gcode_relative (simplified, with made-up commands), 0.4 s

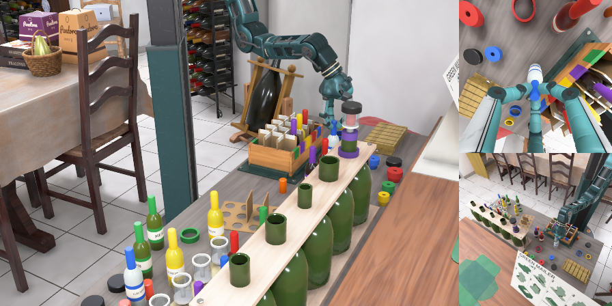R 420 -324 135, 0 0 -100, -93 38 0, 12, tips 0 -15 151, 11 7 151, -12 7 151. Base. Camera 181 -1754 751, -5 89 -44, 100 4 -4

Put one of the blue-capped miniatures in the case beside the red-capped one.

G91 G1 X1.0 Y2.0 Z41.4 A0.0 B0.0 C0.0 S0.0
M100 (thumb) 0.0 3.6 -2.9
M100 (index) -4.2 -2.7 -4.5
M100 (middle) 4.4 -2.8 -4.0
